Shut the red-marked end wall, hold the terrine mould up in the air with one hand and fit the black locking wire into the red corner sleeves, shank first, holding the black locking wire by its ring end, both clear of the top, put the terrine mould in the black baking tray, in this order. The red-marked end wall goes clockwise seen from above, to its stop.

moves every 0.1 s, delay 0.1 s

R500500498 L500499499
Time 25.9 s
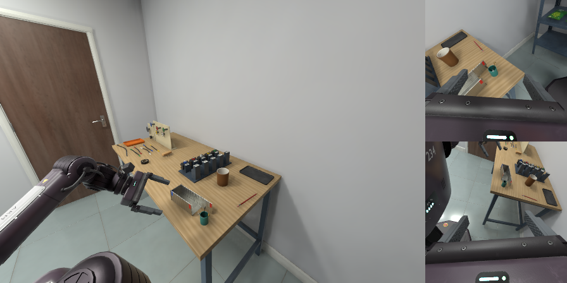C521 R562564256449554567558464573110e610575152 L458596356584551519504530405110e396581271 E548520

E490507
R499499499 E466526
R499499499 E433551
E403573
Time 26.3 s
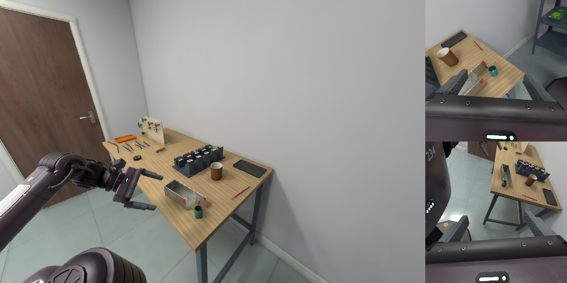C524 R559562261444554562552464578110e616574161 L448595353582551526511530405110e393580262 E543524

E385585
L500499498 E386585
E405571
E438546
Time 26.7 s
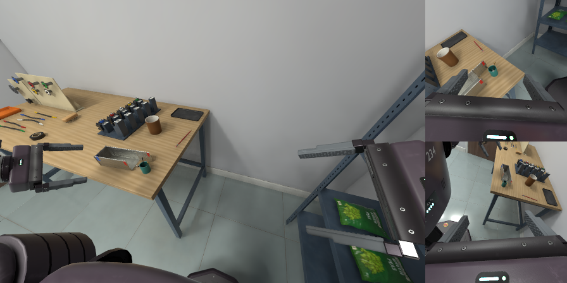C544 R538554284421554530511464593110e634566221 L397587315561551561553530421110e389572210 E516544

hold
hold
hold
hold
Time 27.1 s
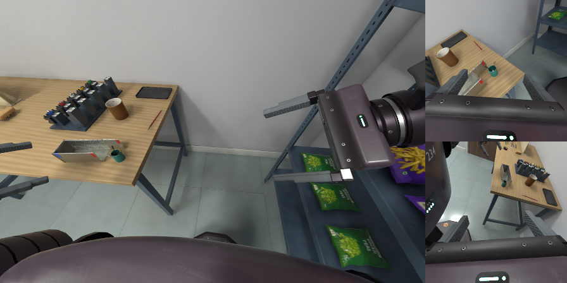C551 R529552290418554517496464593110e633564243 L385585299551551569565530430110e393570193 E507551

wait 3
B499503499
B497509498
B495516497
B492523495
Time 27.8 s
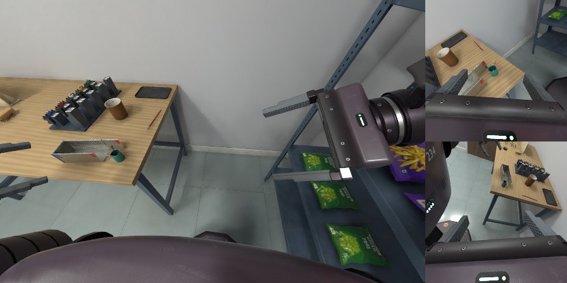C551 R528552290418554517496464593110e632564243 L385584299551551569565530430110e393570193 E507551

B490530494
B488536493
B486541491
B485547490
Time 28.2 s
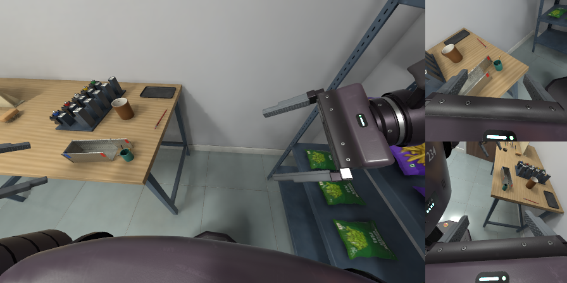C551 R528552290418554517496464593110e633564243 L385584299551551570565530430110e393570193 E507551

B483552489
B482555488
B481558487
B480562487
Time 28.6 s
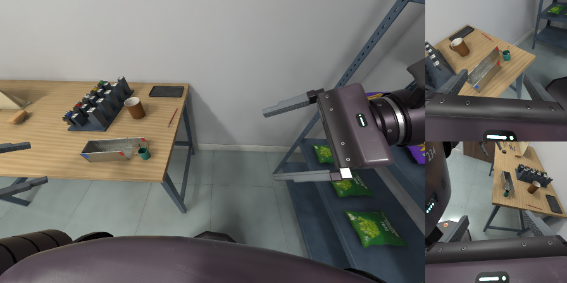C551 R529552290418554517496464593110e633564243 L385584299551551570565530430110e393570193 E507551

B480564487
B479564487
B479564486
B479563486
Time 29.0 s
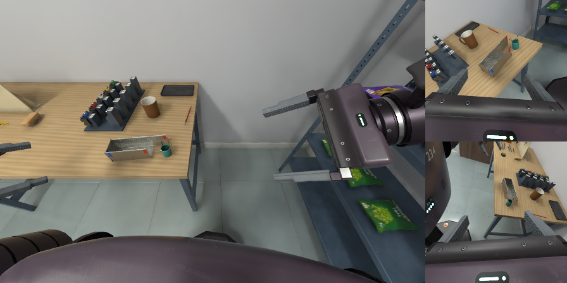C551 R529552290418554517496464593110e633564243 L385585299551551570565530430110e394570193 E507551

B480562487
B481560488
B482557488
B482553488
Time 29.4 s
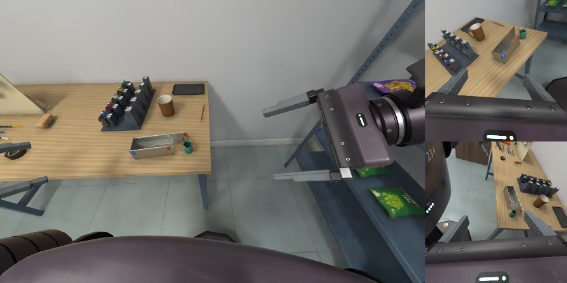C551 R529552290418554517496464593110e634564244 L385585299551551570565530430110e394570193 E507551

B484549489
B486544491
B488538492
B489531493
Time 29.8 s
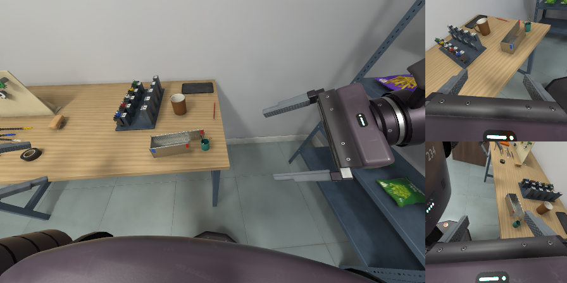C551 R529552290418554517496464593110e634564243 L385585299551551570565530430110e394570193 E507551

B491525495
B494518496
B497511498
B499505499
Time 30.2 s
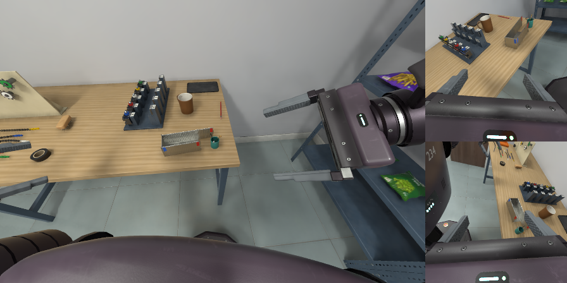C551 R529552290418554517496464593110e634564243 L385585299551551570565530430110e394570193 E507551

hold
hold
hold
hold
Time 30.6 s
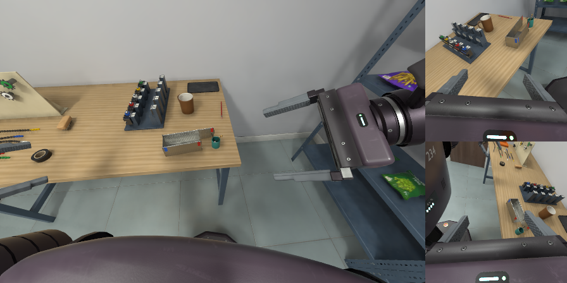C551 R529552290418554517496464593110e633564243 L385584299551551569565530430110e394570193 E507551

R494507510489509501460 L519504510497503501500e498490500
R489514521478518502460 L538509521495506502500e492480503
R487517527474521503460 L546512527494507503500
R487518527473522503500 L546512527494507503500
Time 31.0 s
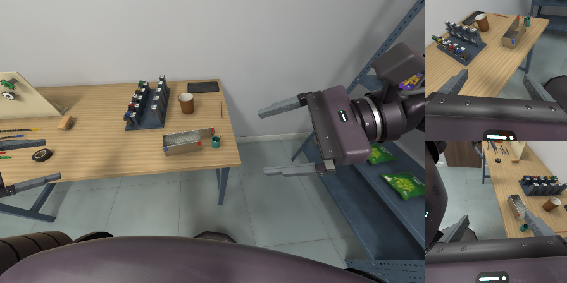C551 R526555295419556519509480598110e632564251 L393587304553554565561528426110e392565194 E507551

R487518525474522502460e489496529 L546511525494507502500
R487517524475522502460e491490523 L544510523494506502500
R487516524475522503460e491489521 L544510523494506503500
R487516524474522503460e489490522 L545510524494507503500
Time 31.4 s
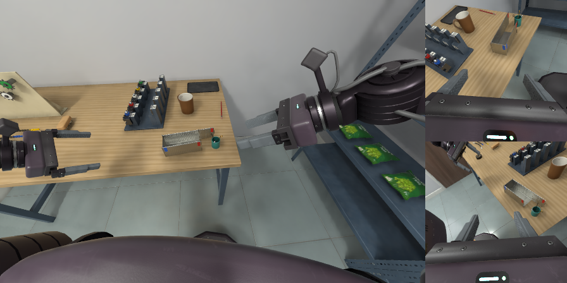C551 R520563306424562521540520589062e627563263 L413592315557562553552522418110e384564204 E507551

R488517525474523503460e487492523 L545511525494507502500
R488517525475523503467e487493521 L544511525494506502500
R487517525477524503500e486495520 L544510524494506503500
R487516524477524503500e483498522 L544509524495507503500
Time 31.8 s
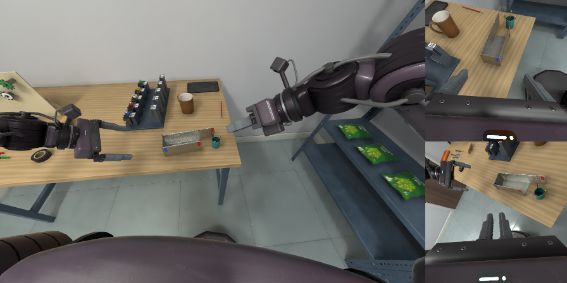C551 R514571318428567520564552556004e621559273 L432597327560569541543516411110e375559225 E507551

R488516524477524503500e484496519 L544510524495507502500
R488517524478525503500e483496519 L544510525494506502500
R488517524478525503500e482495519 L544510525494506502500
R488516524478525503500e481492519 L543511524494507503500
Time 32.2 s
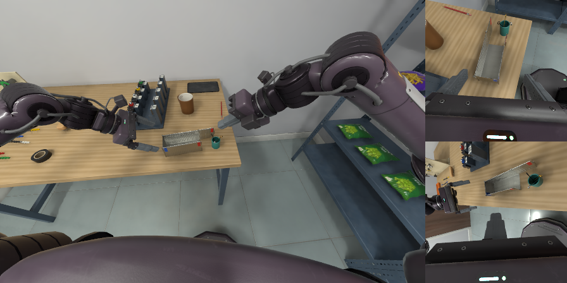C551 R507579329433572521574567509000e614557281 L451603338561574528533508406110e374553252 E507551

R488516524478525503500e479495519 L541512522495506502500
R487516524478526503500e475501520 L537515519496505502500
R487516523479526503500e475500519 L527521512497503501500
R487516523480526503500e477495516 L517522506
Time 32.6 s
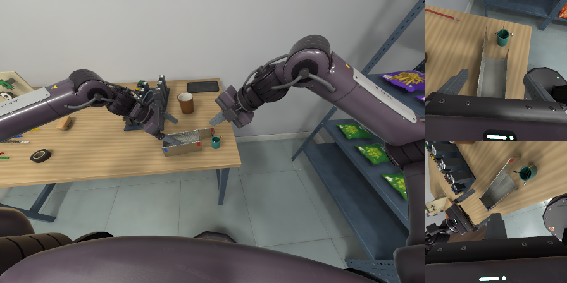C551 R501586340439576520565563458000e604555289 L469609348560579515523501403110e383548277 E507551

R487516523480527503500e476495515 L507514500
R487516523481527502500e471501516 L502504499
R487515524481527502500e468502516
R487517524481528502500e469495514
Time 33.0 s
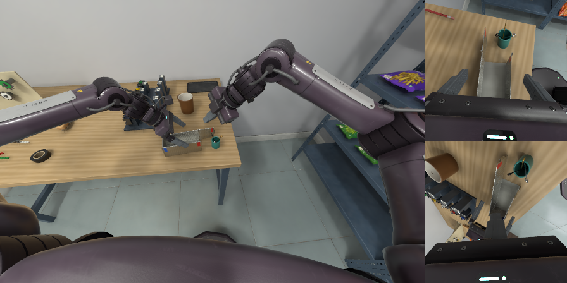C551 R495594351444580519537545419000e593554296 L474615350560579514522500403110e386549281 E507551

R488517525481528502500e467494513
R488516525481528502500e462499512
R488519523482528502500e460503511
R489521520484525502500 L500499498
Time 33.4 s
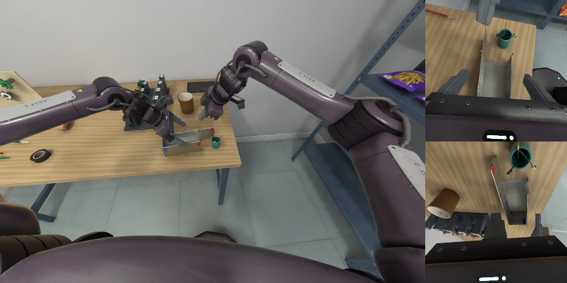C551 R489602362450585517497518402000e578553301 L474615350560579514523500403110e386549281 E507551

R493522512489516502500
R497523505495508501500
R500513501499503500500
R502504498
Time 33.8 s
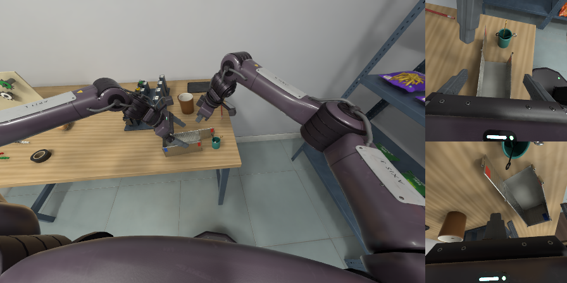C551 R485612369452587514471500404000e567556303 L474616350560578514523500403110e386549281 E507551

hold
hold
hold
hold
hold
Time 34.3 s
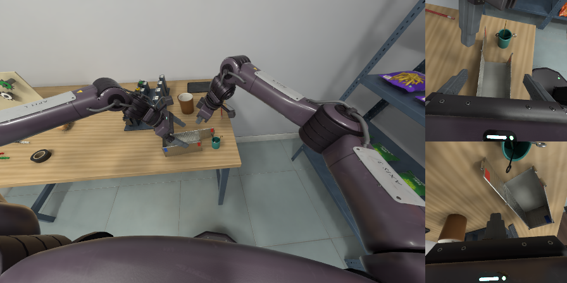C551 R485614369453587515471500404000e567557303 L474615350560578514523500403110e386549281 E507551

R502498498 L502498498
hold
hold
hold
R501507499 L502510500
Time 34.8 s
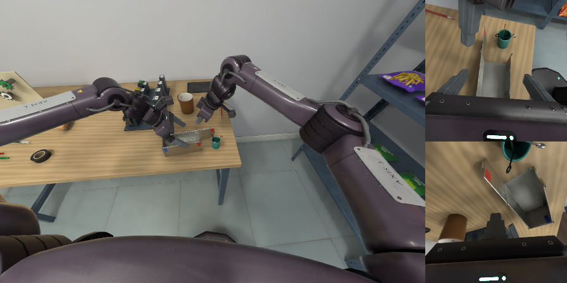C551 R486613369452587515471500404000e567557303 L474615350560579514523500403110e386549281 E507551

R502515500 L502520500500500501500
R502518501 L502524500
R502516501 L503522500
R502509499 L502513499
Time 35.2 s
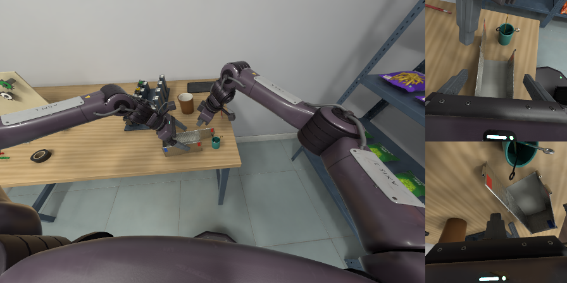C551 R486619369452587515471500404000e567560303 L475622350560579514522500403110e387551283 E507551

L501503499
hold
hold
L501499499500500500460
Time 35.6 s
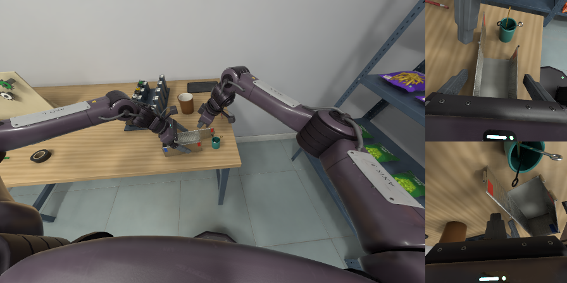C551 R486621370452587515471500404000e567561303 L475626351560579514523500403110e387552283 E507551

L501499499500500500460
L501499499500500500460
hold
L500499499500500500460
L500499499501500500460
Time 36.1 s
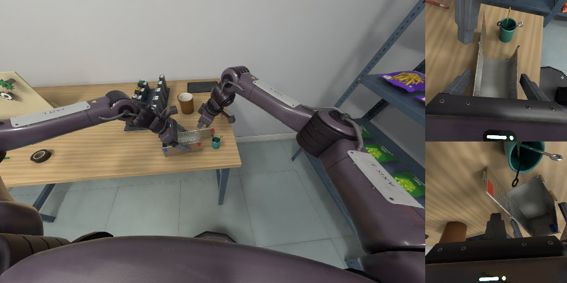C551 R486621370452587515471500404000e567561302 L475626351560579514523500403089e387552283 E507551

L501499499501500501460
L501499499500500501490
L500500498500500500490
L496500497500500500490
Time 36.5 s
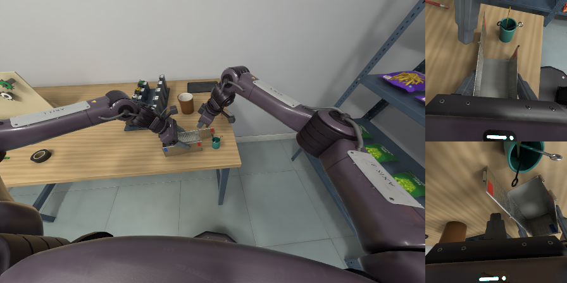C551 R486621370452587515471500404000e567561303 L475626351560579514523500403070e387552284 E507551

L490499496
L482499495
L478499495
R502499496 L481499495
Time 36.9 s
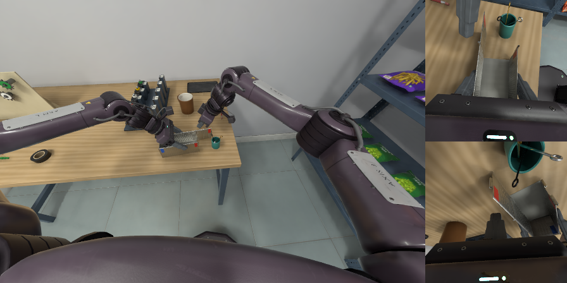C551 R486621370452587515471500404000e567561302 L470626349560579514523500403070e385552280 E507551

R504500494 L487499496
R505500491 L494499497
R504499487
R505499481
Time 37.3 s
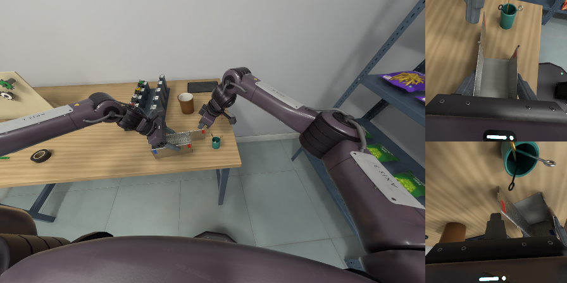C551 R487622368453587515471500404000e570562302 L464626348560579514523500403070e383552276 E507551

R504499477
R502499477
R498499478
R495500481
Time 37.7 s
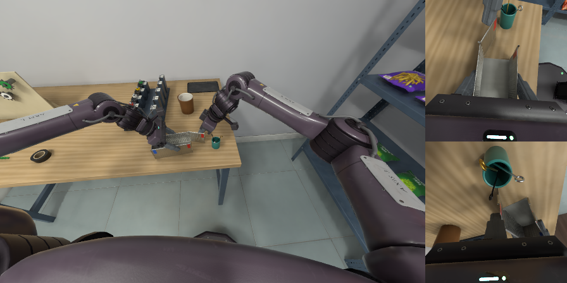C551 R488621359452587515470500404000e577565300 L464626348560579514523500403070e382552276 E507551

R494500484
R493499486
R492499488
R492499490
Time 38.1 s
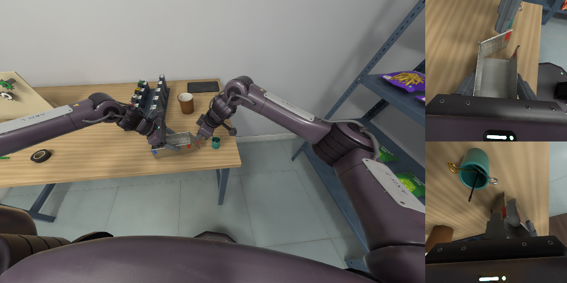C551 R486621352453587515470500404000e579567300 L464626348560579514523500403070e383553276 E507551

R493499493e495498502
R494499495e495497502
R496499496
R497499497
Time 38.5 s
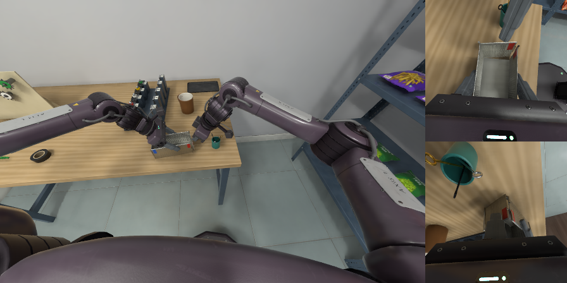C551 R482621349453587515470500404000e578566300 L464625348560579514523500403070e383552276 E507551

R497499497
hold
R499499498
hold
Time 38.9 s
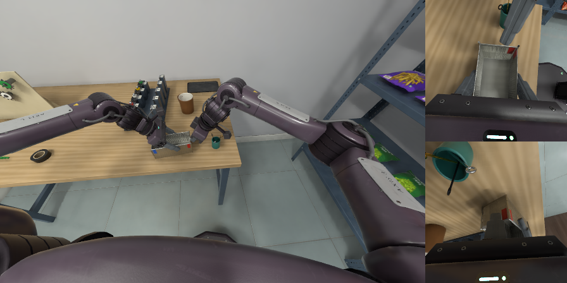C551 R481621349453587515471500404000e577566300 L464626348560579514523500403070e383552276 E507551

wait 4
R499499498
hold
hold
hold
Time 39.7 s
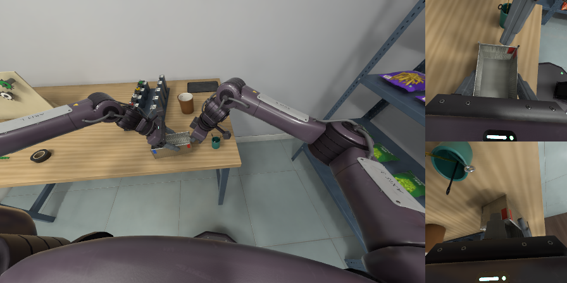C551 R480621349453587515470500404000e576566300 L464626348560579514522500403070e382552276 E507551

R510494501
R521489504499503500500
R527487507497511497500
R526488508495518493522e499481503
